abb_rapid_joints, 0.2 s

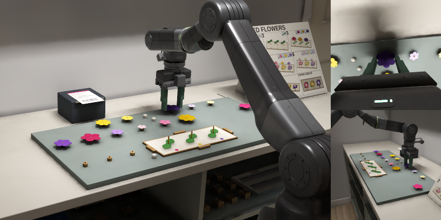R joints 45 64 37 0 79 -6, 516 -547 44, 0 0 -100, -62 -78 0, 52. Torso joints 377. Base. Camera 119 992 597, 25 -91 -34, -96 -28 5
MoveAbsJ [44.9,64.1,37.3,-0.1,78.7,-6.2], vmax, fine, tool0;
g_MoveTo 52.3;
Set_torso [376.8];
Set_base [0.0,0.0,0.0];

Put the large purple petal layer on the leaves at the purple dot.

MoveAbsJ [45.0,61.1,40.6,-0.1,78.5,-6.3], vmax, fine, tool0;
g_MoveTo 49.2;
Set_base [0.2,0.1,0.0];
